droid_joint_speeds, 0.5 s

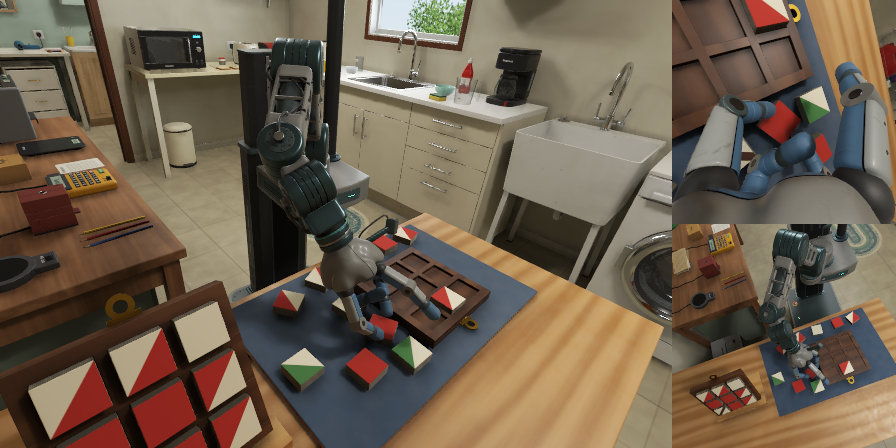R joints 34 4 32 98 -38 31 46, 665 -222 42, 47 30 -83, 53 -85 0, 38, tips 0 -28 157, 94 0 157, 0 29 157, 23 0 99. Torso joints 528. Base. Camera 970 -569 494, -68 52 -51, 58 81 6

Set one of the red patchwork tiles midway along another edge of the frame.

[0.00, 0.00, 0.00, 0.00, 0.00, 0.00, 0.00, 0.92, 0.000, 0.012, 0.000, 0.000, 0.000, 0.000, 0.000, -0.023, -0.001, 0.000, 0.000, 0.000, 0.000, 0.000, 0.000, 0.000]
